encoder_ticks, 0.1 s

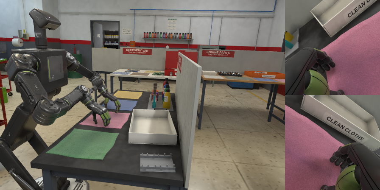R joints 52 32 -84 125 -163 92 -90, 395 -48 19, 4 8 -100, 100 -3 3, 54, tips 15 12 125, 21 81 125, 4 82 125, -13 82 121, -28 83 109. L joints 35 53 -62 132 19 -76 72, 399 157 22, 4 -9 -99, -100 3 -5, 54, tips 15 -13 125, 21 -81 125, 4 -81 125, -12 -82 121, -28 -84 109. Torso joints 439. Base. Camera 755 -1086 481, -11 96 -25, 99 12 4
2644,2408,1098,3472,191,3096,1025,54,15,12,125,21,81,125,4,82,125,-13,82,121,-28,83,109,2444,2647,1341,3547,2265,1178,2864,54,15,-13,125,21,-81,125,4,-81,125,-12,-82,121,-28,-84,109,439,0,0,2048

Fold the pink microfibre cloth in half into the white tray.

2643,2408,1097,3468,189,3092,1025,54,15,13,125,21,82,125,4,82,125,-13,82,121,-28,84,109,2441,2646,1339,3545,2260,1180,2865,54,15,-12,125,21,-82,125,4,-81,125,-12,-82,121,-28,-84,109,439,0,0,2048
